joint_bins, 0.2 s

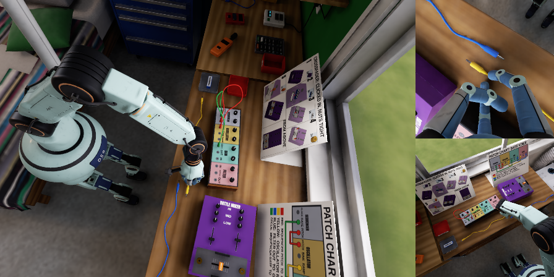R joints 0 35 98 -30 44 -67, 504 -83 900, 0 -35 -94, 0 94 -35, 24, tips 0 29 102, 13 8 147, -14 8 146. Torso joints 280. Base. Camera 555 -274 1759, -1 43 -90, 98 17 6

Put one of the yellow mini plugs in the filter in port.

131 126 131 127 125 125 42 128 128 128 128 128 128 128 128 128 128 128 128 128
